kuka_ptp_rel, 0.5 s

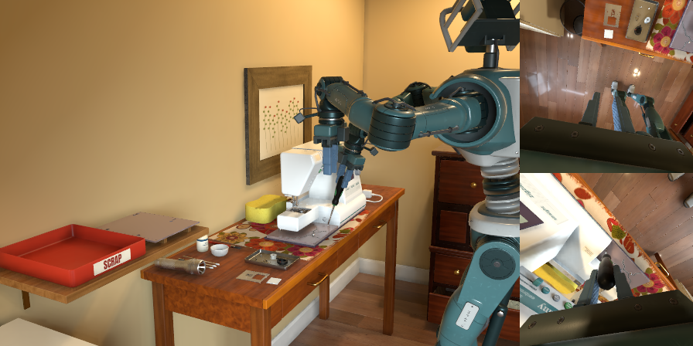R joints 90 34 -109 100 -112 67 14, 510 -139 948, 30 -3 -95, -82 50 -27, 25. L joints 81 77 -69 123 95 -102 46, 357 328 1098, 0 0 -100, -1 -100 0, 23. Torso joints 474. Base. Camera -177 1588 1382, 50 -84 -21, -86 -51 -2

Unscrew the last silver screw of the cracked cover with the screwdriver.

R: PTP_REL {A1 -6.40, A2 1.28, A3 7.84, A4 -0.08, A5 -3.87, A6 4.58, A7 56.06}
R: GRIP(0.3)
L: PTP_REL {A1 -0.27, A2 0.05, A3 -0.19, A4 0.07, A5 -0.29, A6 0.35, A7 -0.03}
SET_torso({t1 2.4})
